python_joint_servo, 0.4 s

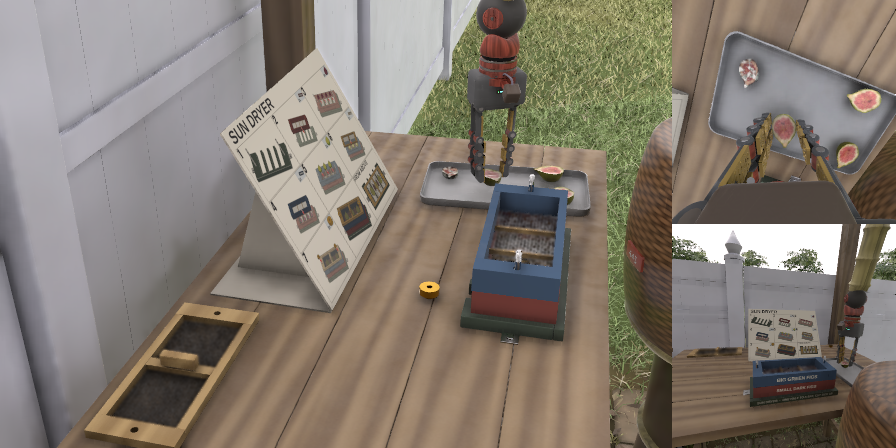R joints 35 23 18 122 0 17 49, 384 -242 58, 0 0 -100, -99 -11 0, 36. Torso joints 283. Camera 737 1114 672, -4 -88 -47, -100 6 -2
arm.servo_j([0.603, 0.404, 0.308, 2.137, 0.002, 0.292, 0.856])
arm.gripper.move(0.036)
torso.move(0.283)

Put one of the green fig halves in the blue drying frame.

arm.servo_j([0.505, 0.299, 0.264, 2.170, 0.005, 0.412, 0.434])
arm.gripper.move(0.035)
